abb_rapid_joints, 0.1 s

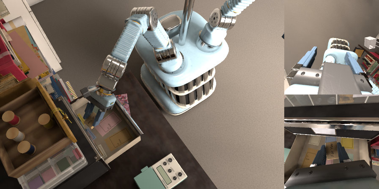R joints 25 -6 -20 71 -33 57 -156, 292 -724 155, 24 -67 -71, -95 -33 -1, 37. L joints -23 11 2 63 -20 113 18, 425 202 164, 0 0 -100, 0 -100 0, 94. Torso joints 239. Camera 671 -723 1026, -37 22 -90, 54 84 -2
T_ROB_R: MoveAbsJ [25.3,-6.3,-20.4,71.5,-32.9,57.1,-155.8], vmax, fine, tool0;
T_ROB_R: g_MoveTo 36.8;
T_ROB_L: MoveAbsJ [-22.8,11.5,2.0,62.8,-20.2,113.1,18.0], vmax, fine, tool0;
T_ROB_L: g_MoveTo 94.0;
Set_torso [238.7];

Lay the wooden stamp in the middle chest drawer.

T_ROB_R: MoveAbsJ [26.4,-5.2,-22.5,74.5,-32.2,52.4,-155.6], vmax, fine, tool0;
T_ROB_R: g_MoveTo 24.4;
